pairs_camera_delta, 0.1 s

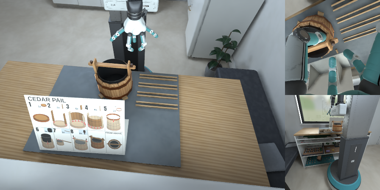R -36 -249 848, -2 56 83, 14 82 -55, 52, tips 0 -35 147, 112 -37 129, 20 27 147, -20 27 146, -112 -37 129. Base. Camera 1704, 2 -56 -83

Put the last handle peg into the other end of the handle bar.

position x=+15 y=-26 z=+3 rotation rx=+0.0 ry=+2.2 rz=+3.4 grip=+21 thumb thumb_x=+0 thumb_y=-11 thumb_z=+0 index index_x=+0 index_y=+0 index_z=+0 middle middle_x=+7 middle_y=+10 middle_z=+0 ring ring_x=-7 ring_y=+10 ring_z=+0 little little_x=+1 little_y=+1 little_z=+1 | base forward=+0 left=+0 turn_left=+0.0
